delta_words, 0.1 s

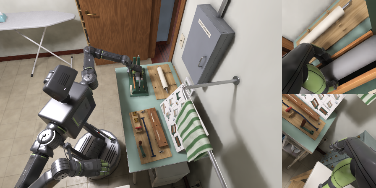R -207 920 180, 1 100 0, 96 -1 26, 96, tips 15 -12 123, 21 106 124, 4 106 125, -13 107 122, -28 104 102. L 3 1136 1012, 0 100 0, -99 0 -13, 38, tips 15 -20 124, 24 -73 125, 6 -74 126, -10 -43 56, -22 -42 51. Base. Camera 1212, 2 81 58, 100 -3 0

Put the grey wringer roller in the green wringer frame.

R right 0 L left 1 down 1 near 1 tipaway 0 close 14t500501500i500499500m500499500r500500499l500500500 B500500500
